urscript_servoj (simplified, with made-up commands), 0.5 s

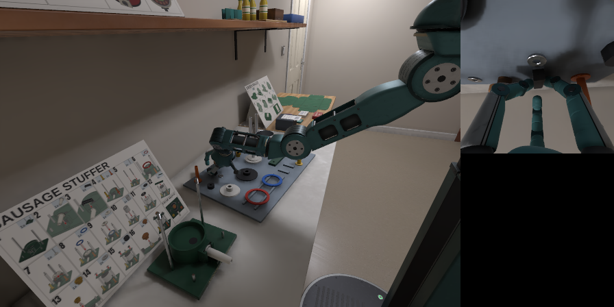R joints -6 47 46 -37 -89 -30, 722 -32 887, 63 -14 -76, 56 77 32, 25, tips 0 -15 153, 18 10 156, -24 14 153. Torso joints 677. Base. Camera 238 673 1414, 42 -77 -47, -89 -46 -5
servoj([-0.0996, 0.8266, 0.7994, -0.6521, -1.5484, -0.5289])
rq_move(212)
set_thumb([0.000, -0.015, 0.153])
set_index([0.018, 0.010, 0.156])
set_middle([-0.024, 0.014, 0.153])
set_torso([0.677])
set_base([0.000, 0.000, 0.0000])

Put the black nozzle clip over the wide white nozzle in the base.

servoj([-0.0257, 0.6847, 1.1802, -0.5933, -1.5676, -0.9112])
rq_move(237)
set_thumb([0.000, -0.012, 0.152])
set_index([0.013, 0.008, 0.155])
set_base([0.000, 0.000, -0.0001])
